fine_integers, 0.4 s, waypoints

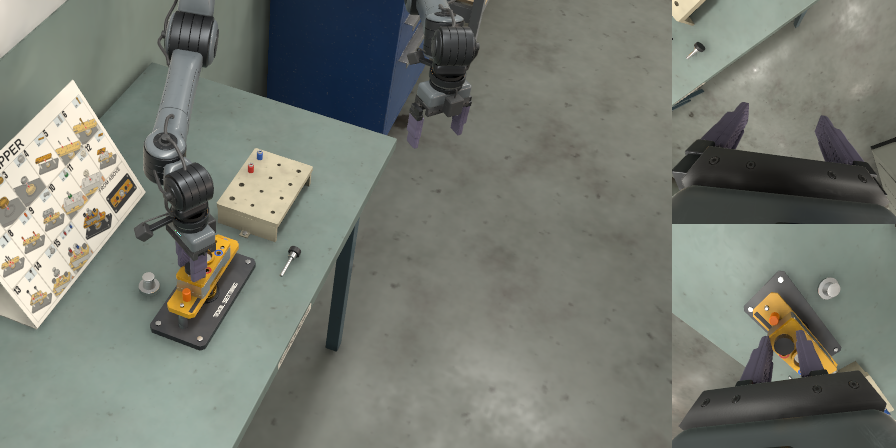R 500 -498 144, -1 0 -100, -98 -18 1, 34. L 490 29 293, 0 0 -100, 0 100 0, 94. Base. Camera 1588 -898 1461, -58 38 -72, 47 88 8
50038,-49808,14416,24083,-20082,-32,3446,48971,2874,29269,-4,31413,3,9400,0,0,0

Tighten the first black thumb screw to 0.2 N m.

50078,-49849,14476,27497,-15126,-5,3446,48993,2861,29308,-4,31413,5,9400,32,-53,0
